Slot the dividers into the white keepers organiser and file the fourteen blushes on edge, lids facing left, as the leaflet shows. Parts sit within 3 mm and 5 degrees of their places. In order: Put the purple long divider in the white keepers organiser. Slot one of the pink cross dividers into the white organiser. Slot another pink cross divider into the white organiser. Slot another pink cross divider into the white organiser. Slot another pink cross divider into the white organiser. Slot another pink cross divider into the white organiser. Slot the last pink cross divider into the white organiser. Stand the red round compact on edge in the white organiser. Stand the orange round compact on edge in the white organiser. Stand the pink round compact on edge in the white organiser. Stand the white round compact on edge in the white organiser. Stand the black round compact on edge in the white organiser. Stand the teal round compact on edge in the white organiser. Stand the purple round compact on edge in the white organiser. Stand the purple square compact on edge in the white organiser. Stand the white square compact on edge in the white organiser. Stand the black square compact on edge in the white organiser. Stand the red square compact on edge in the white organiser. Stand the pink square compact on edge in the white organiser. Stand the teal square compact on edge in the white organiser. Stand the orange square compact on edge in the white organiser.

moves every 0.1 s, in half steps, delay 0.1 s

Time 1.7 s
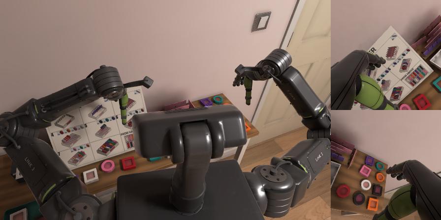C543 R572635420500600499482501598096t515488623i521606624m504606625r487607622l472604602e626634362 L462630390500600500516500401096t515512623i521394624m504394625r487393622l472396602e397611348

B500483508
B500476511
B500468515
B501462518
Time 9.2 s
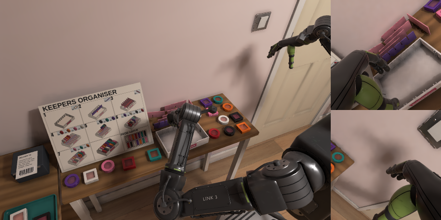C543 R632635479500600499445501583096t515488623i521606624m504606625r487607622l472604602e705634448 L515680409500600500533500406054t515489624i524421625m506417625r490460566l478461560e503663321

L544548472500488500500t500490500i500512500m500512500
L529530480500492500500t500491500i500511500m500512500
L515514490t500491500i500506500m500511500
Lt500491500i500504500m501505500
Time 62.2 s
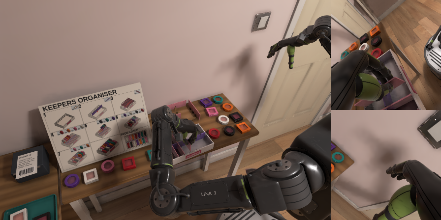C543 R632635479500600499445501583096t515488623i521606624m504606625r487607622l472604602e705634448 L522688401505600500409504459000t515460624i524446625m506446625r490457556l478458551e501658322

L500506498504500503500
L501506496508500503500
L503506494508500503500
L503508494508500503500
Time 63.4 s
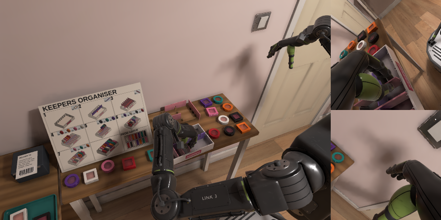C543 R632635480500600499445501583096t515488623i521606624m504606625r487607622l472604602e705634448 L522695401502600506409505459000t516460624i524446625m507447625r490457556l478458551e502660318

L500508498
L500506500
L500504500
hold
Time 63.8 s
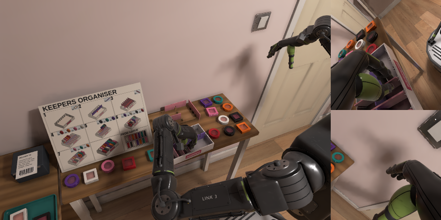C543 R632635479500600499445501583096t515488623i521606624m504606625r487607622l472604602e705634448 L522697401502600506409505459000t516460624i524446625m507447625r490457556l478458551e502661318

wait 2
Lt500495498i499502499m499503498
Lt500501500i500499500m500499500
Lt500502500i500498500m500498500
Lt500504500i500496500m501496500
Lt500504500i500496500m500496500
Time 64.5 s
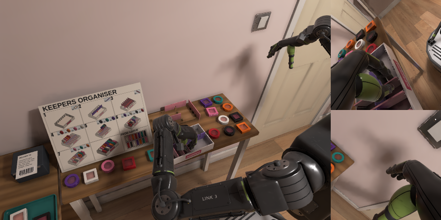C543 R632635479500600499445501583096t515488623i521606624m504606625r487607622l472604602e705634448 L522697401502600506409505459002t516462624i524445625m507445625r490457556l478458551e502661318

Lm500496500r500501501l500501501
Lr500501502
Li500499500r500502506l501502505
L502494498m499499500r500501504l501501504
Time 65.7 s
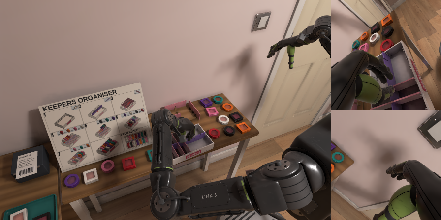C543 R632635480500600499445501583096t515488623i521606624m504606625r487607622l472604602e705634448 L519689407502600508419506442010t515466624i524441625m506441625r490460566l478461559e501659319

L479496540504462499500
L481496540504462497500
L479496540504462497500t500499500m500501500
L479496540504462499500
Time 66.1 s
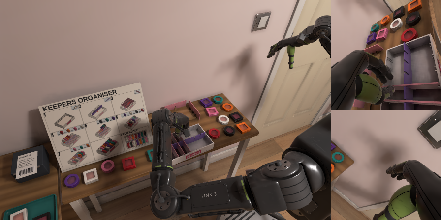C543 R632635480500600499445501583096t515488623i521606624m504606625r487607622l472604602e705634448 L515689416502599510439509421009t515465624i524441625m506441625r490460566l478461559e501659321

L481496540504462499500
L481494540506462499500
L478494542506462499500
L479496540504462499500
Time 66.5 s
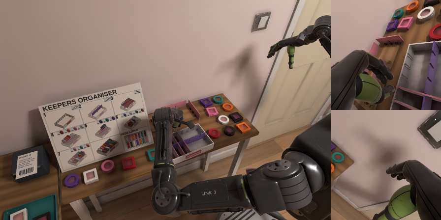C543 R632635480500600499445501583096t515488623i521606624m504606625r487607622l472604602e705634448 L510689425500599514465513407008t515465624i524441625m506442625r490460566l478461559e502660324

L479496540504462499500
L481496540504462499500
L481496540504462499500
L481494540504462499500
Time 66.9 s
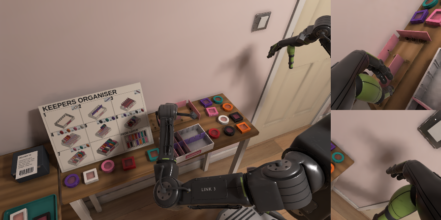C543 R632635480500600499445501583096t515488623i521606624m504606625r487607622l472604602e705634448 L505688435498599516493516402008t515465624i524441625m506442625r490460566l478461559e503662330

L479494540504462499500
L479496540504462499500
L481496538504464499500
L484496530502470500500
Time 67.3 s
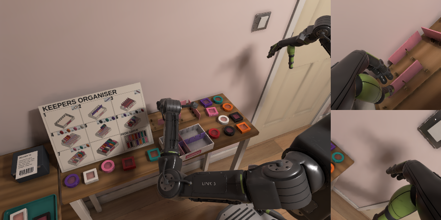C543 R632635480500600499445501583096t515488623i521606624m504606625r487607622l472604602e705634448 L500688444495598517521518404008t515465624i524441625m506442625r490460566l478461559e506664338

L489496519502480500500
L495498509502490500500
L498498502500496500500
hold
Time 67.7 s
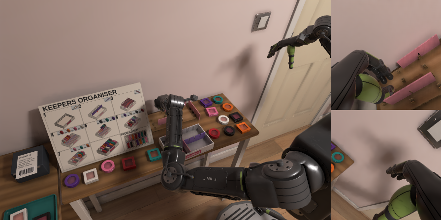C543 R632635480500600499445501583096t515488623i521606624m504606625r487607622l472604602e705634448 L498687449493598518537519409008t515465624i524441625m506442625r490460566l478461559e508665344

hold
hold
L501504496
L501512494
L499524490
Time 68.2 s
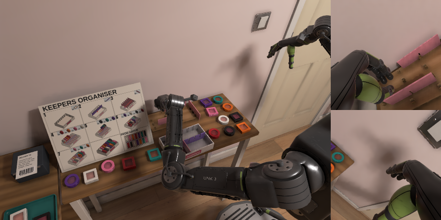C543 R632635480500600499445501583096t515488623i521606624m504606625r487607622l472604602e705634448 L498688449493598517537519409008t515465624i524441625m506442625r490460566l478461559e509665344

L499532490
L501532492
L501528494
L501522496498500500500
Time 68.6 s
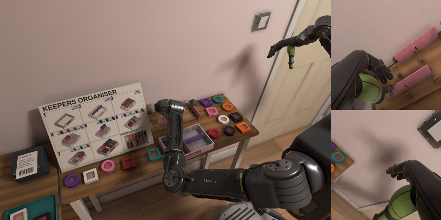C543 R632635480500600499445501583096t515488623i521606624m504606625r487607622l472604602e705634448 L498694448493598517537519409008t515465624i524441625m506442625r490460566l478461559e509667342

L500518498
L500514500
L500508498
L500502498
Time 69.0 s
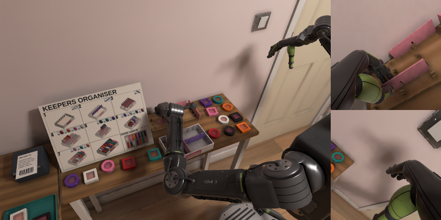C543 R632635480500600499445501583096t515488623i521606624m504606625r487607622l472604602e705634448 L497699448493598516537518409008t515465624i524441625m506442625r490460566l478461559e510669341

hold
hold
Lt500495500i500504500m500504500
hold
Lt500495500i500505500m500505500
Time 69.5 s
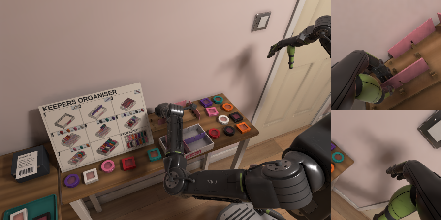C543 R632635480500600499445501583096t515488623i521606624m504606625r487607622l472604602e705634448 L497699448493598516537518409006t515464624i524442625m506443625r490460566l478461559e510669341

Lt500498500i500505500m500505500
Lt500497499i499501500m500501500
Lt501492497i499501499m500501498r500500499l501500499
Lt501487495i499503498m500503497r500500497l501500497
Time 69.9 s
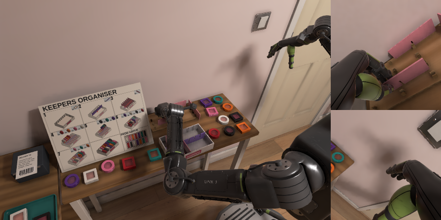C543 R632635480500600499445501583096t515488623i521606624m504606625r487607622l472604602e705634448 L498699448493598516537518409001t515462625i524446626m506447626r490460566l478461559e510669341

Lt501487496i499505498m499505497
Lt501489497r500500497l501500497
L500496498r500500497l501500498
L501490496t501490496l501500498
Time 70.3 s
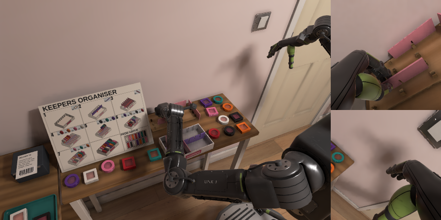C543 R632635480500600499445501583096t515488623i521606624m504606625r487607622l472604602e705634448 L497699448493598516537518409000t515459624i524445625m506445625r490460563l479461556e510669341

L501482496r500500497l500500498
L501468496
L501452496r500499497l500500498
L503440490500504500500e484472500
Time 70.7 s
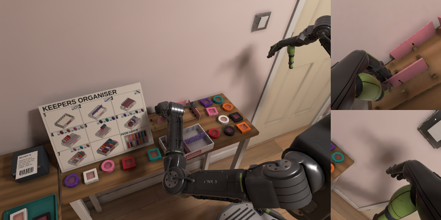C543 R632635480500600499445501583096t515488623i521606624m504606625r487607622l472604602e705634448 L498696447493598516537518409000t515459624i524446625m506446625r490460559l479461554e510668342

L510440485500510500500
L513458481498522500500m500505498r500499498l500499499
L515480480496532501500
L517488476496538501500
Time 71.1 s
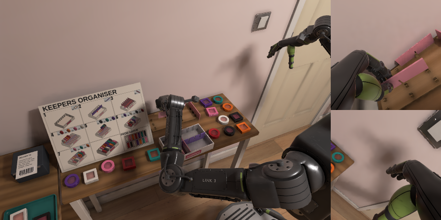C543 R632635480500600499445501583096t515488623i521606624m504606625r487607622l472604602e705634448 L500685445494598516529517406000t515459624i524446625m506446625r490459557l479460552e506663340

L520490472496538501500r499498499l500499499
L520490470496538501500
L522490471494538499500
L520492470494538499500
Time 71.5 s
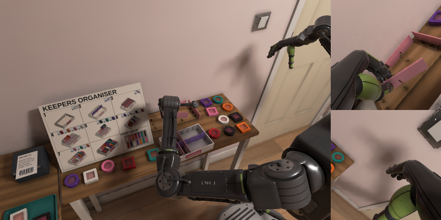C543 R632635480500600499445501583096t515488623i521606624m504606625r487607622l472604602e705634448 L504683440496599514501514401000t515459624i524446625m506446625r490457556l478459551e504660336

L520494472496538501500
L522496473496538501500
L522496471494538501500
L522498471494538501500
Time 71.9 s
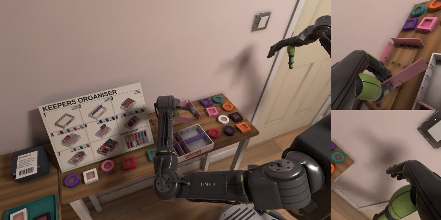C543 R632635480500600499445501583096t515488623i521606624m504606625r487607622l472604602e705634448 L509682434499599511473511404000t515459624i524446625m506446625r490457556l478459551e502658334

L522498473496538501500
L522500473496538501500
L520500472494538501500
L522502473494538499500
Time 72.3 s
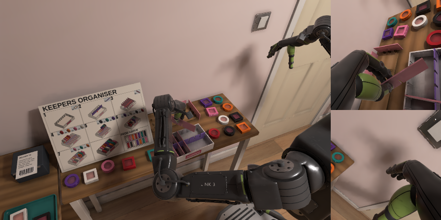C543 R632635480500600499445501583096t515488623i521606624m504606625r487607622l472604602e705634448 L513682428500600508446507416000t515459624i524446625m506446625r490457556l478459551e502657334

L522504473494538499500
L522506471496538501500
L522504471496538501500
L522504473494536501500
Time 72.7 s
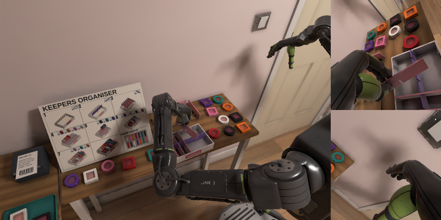C543 R632635480500600499445501583096t515488623i521606624m504606625r487607622l472604602e705634448 L518683422501600504424503435000t515459624i524446625m506446625r490457556l478459551e502657335

L519502476496534501500
L515502482496526501500
L510500487498516500500
hold
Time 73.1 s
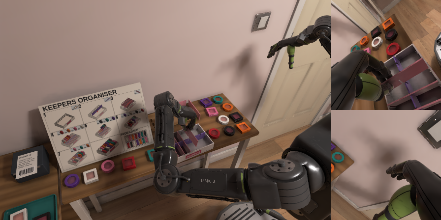C543 R632635480500600499445501583096t515488623i521606624m504606625r487607622l472604602e705634448 L522684417500600500410500456000t515459624i524446625m506446625r490457556l478459551e503657338

hold
L501498496498500500500
hold
L500498498
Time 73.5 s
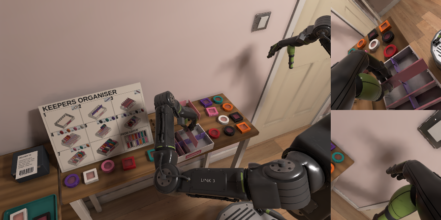C543 R632635480500600499445501583096t515488623i521606624m504606625r487607622l472604602e705634448 L523684416501600500409501458000t515459624i524446625m506446625r490457556l478459551e503657338

hold
L500500500502500500500
L500502500502500498500
L498504500505500495500
L498504500507500493500i499506498
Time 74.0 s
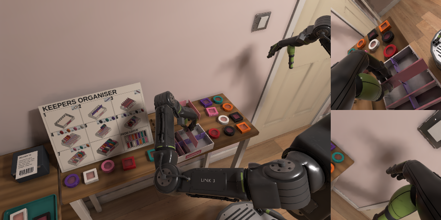C543 R632635480500600499445501583096t515488623i521606624m504606625r487607622l472604602e705634448 L523685416501600500409501458000t515459624i524446625m506446625r490457556l478459551e503657338

L498506502507500493500
L498508502507500493500
L500508502507500493500
L500508500505500493500
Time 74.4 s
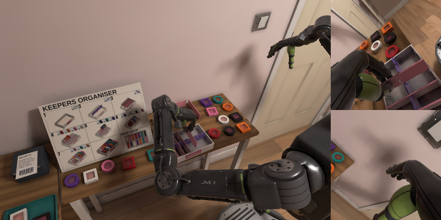C543 R632635480500600499445501583096t515488623i521606624m504606625r487607622l472604602e705634448 L523686417507600505409508459000t515460624i524446625m506446625r490457556l478459551e503659336

L500510500
L500508500502500500500
L500508498
L501508496
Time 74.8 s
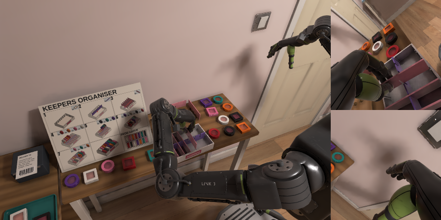C543 R632635480500600499445501583096t515488623i521606624m504606625r487607622l472604602e705634448 L523689418510599508410512459000t515460624i524446625m506446625r490457556l478459551e504661336

L501508496498500498500
L500506498494500497500
L500504500492500497500
L498504502492500497500
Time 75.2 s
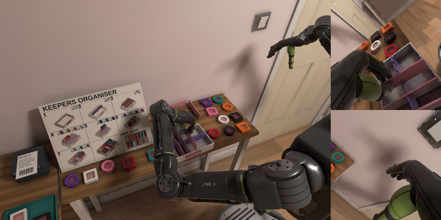C543 R632635479500600499445501583096t515488623i521606624m504606625r487607622l472604602e705634448 L523691418511599506410512459000t515460624i524446625m506446625r490457556l478459551e504662336

L500508502
L500508500
L500508498500500500500
L500510498
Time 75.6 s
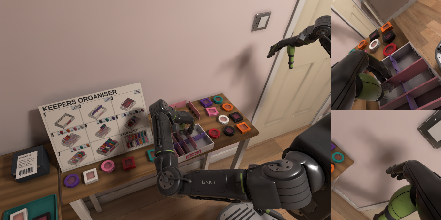C543 R632635480500600499445501583096t515488623i521606624m504606625r487607622l472604602e705634448 L523693418512599503410512459000t515460624i524446625m506446625r490457556l478459551e505662338

L500510498
L500510498
L500510498
L500510498
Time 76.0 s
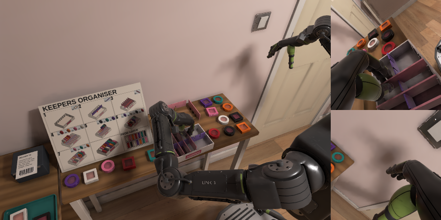C543 R632635480500600499445501583096t515488623i521606624m504606625r487607622l472604602e705634448 L522695418512599502410512458000t515460624i524446625m506446625r490457556l478459551e505663338

L500508498
L500508498
L500506498
hold
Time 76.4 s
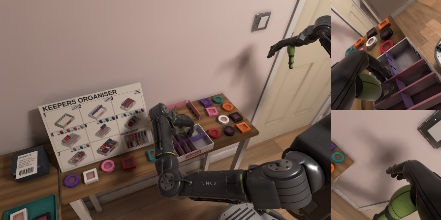C543 R632635480500600499445501583096t515488623i521606624m504606625r487607622l472604602e705634448 L522698418512599502410512459000t515460624i524446625m506446625r490457556l478459551e506664337

Lt500490497i498506497
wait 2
Lt500493498i499504499m500503499
Lt500499500i500501500m500501500
Lt500502500i500499500m500498500
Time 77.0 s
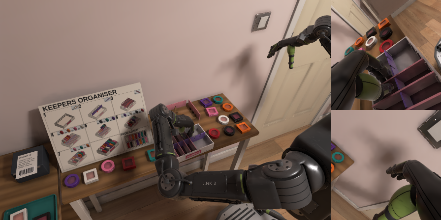C543 R632635480500600499445501583096t515488623i521606624m504606625r487607622l472604602e705634448 L523698418512599502410512459000t515460624i523446625m506446625r490457556l478459551e506664337

Lt500504500i500497500m500496500
Lt500504500i500495500m500495500
Lt500503500i500496500m500497500
Lt500502500r500502504l500500503
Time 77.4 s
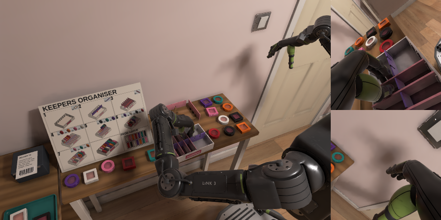C543 R632635480500600499445501583096t515488623i521606624m504606625r487607622l472604602e705634448 L522698418512599502410512458006t515464625i524443625m506442625r490457556l478459551e506664337

Lm500499500r500501504l500501503
L500496498r500502507l501502506
L500492498t500501500
L500482502r500502503l501501504
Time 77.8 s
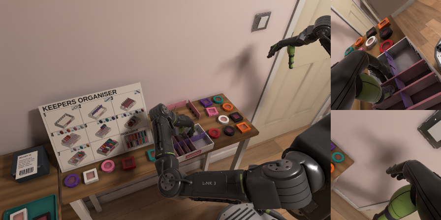C543 R632635480500600499445501583096t515488623i521606624m504606625r487607622l472604602e705634448 L523698418512599502410512458010t515465625i524441625m506440625r490459560l478460555e506664337

L503466508r500500502e494482513
L511458524500500502500m500501500r500500502l500500502
L521468553499502504500
L530484581499502506500t501497499r500500502
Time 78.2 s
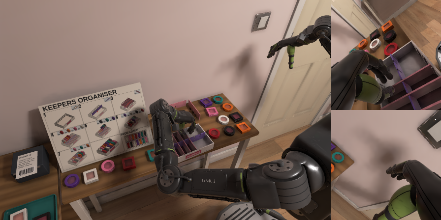C543 R632635479500600499445501583096t515488623i521606624m504606625r487607622l472604602e705634448 L523692421512599503410512458010t515466625i524441625m506440625r490460564l479461559e505661340

L534488593499502508500t500499500i500501500m500501500
L536488596499502510500
L536488596499502510500
L536488594501502508500
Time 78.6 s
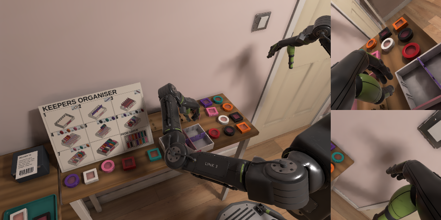C543 R632636480500600499445501583096t515488623i521606624m504606625r487607622l472604602e705634448 L530689440507600500409506460008t515465624i524441625m506442625r490460566l478461560e513656361

L533488589501502508500
L528490578501502508500
L519492555501502506500
L510494532501500504500
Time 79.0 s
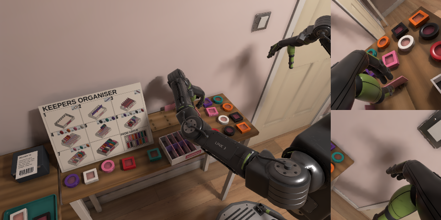C543 R632635480500600499445501583096t515488623i521606624m504606625r487607622l472604602e705634448 L537687460501600499408501462008t515465625i524441625m506442625r490460566l478461560e528644381

L504496513
hold
L498498498
hold
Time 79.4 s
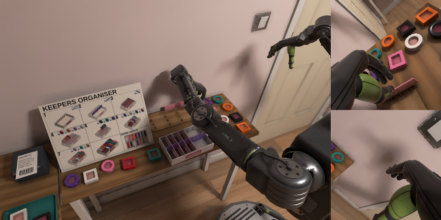C543 R632635480500600499445501583096t515488623i521606624m504606625r487607622l472604602e705634448 L539687464500600499408499462008t515465625i524441625m506442625r490460566l478461560e534639387

hold
hold
hold
L499498494
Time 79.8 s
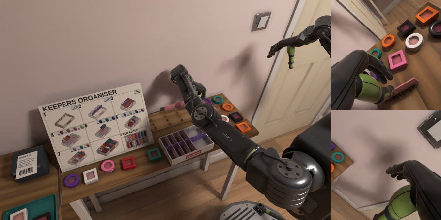C543 R632635480500600499445501583096t515488623i521606624m504606625r487607622l472604602e705634448 L539687465499600500408499462008t515465625i524441625m506442625r490460566l478461560e535639387

L499498492
hold
hold
L500496498502500500500
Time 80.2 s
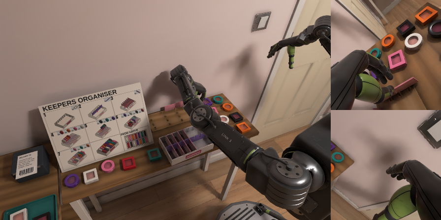C543 R632635480500600499445501583096t515488623i521606624m504606625r487607622l472604602e705634448 L539687464499600500408499462008t515465625i524441625m506442625r490460566l478461560e534640386

L497498506508500503500
L494500515515502506500
L489502525521502509500
L486502528525500509500
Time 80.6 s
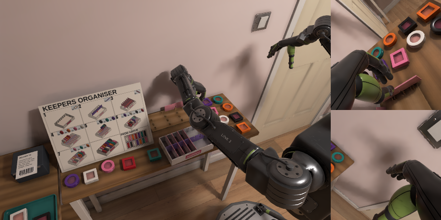C543 R632635480500600499445501583096t515488623i521606624m504606625r487607622l472604602e705634448 L538687466497600505407499462008t515465625i524441625m506442625r490460566l478461560e533640386

L486502526523500507500
L489502521519502507500
L494500511
hold
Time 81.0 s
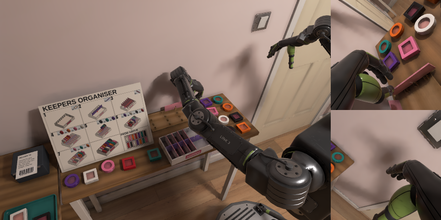C543 R632635480500600499445501583096t515488623i521606624m504606625r487607622l472604602e705634448 L535688473491597521407500463008t515465625i524441625m506442625r490460566l478461560e532642385

L501496496
hold
hold
L504498486494500497500
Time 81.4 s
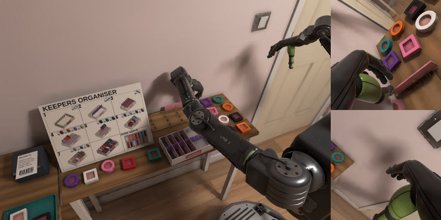C543 R632635480500600499445501583096t515488623i521606624m504606625r487607622l472604602e705634448 L535688474491597522407500463008t515465625i524441625m506442625r490460566l478461560e532642385

L509496475487500494500
L512496467481498493500
L513496463477498491500
L513496465477500491500
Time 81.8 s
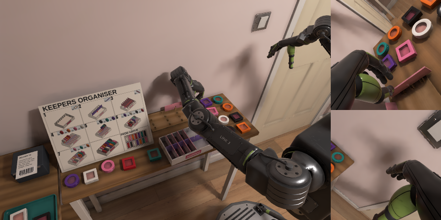C543 R632635480500600499445501583096t515488623i521606624m504606625r487607622l472604602e705634448 L536688470494599514407500463008t515465625i524441625m506442625r490460566l478461560e532642385

L510494473483500494500
L506496483490500497500
L501498490
hold
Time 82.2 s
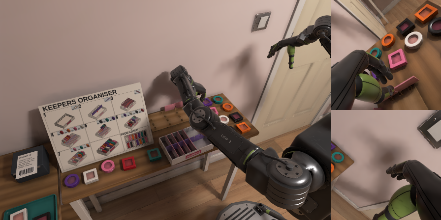C543 R632635480500600499445501583096t515488623i521606624m504606625r487607622l472604602e705634448 L539688464499600501407499463008t515465625i524441625m506442625r490460566l478461560e533641386

hold
L497498506506500503500
L492498517513500506500
L488498527521500507500
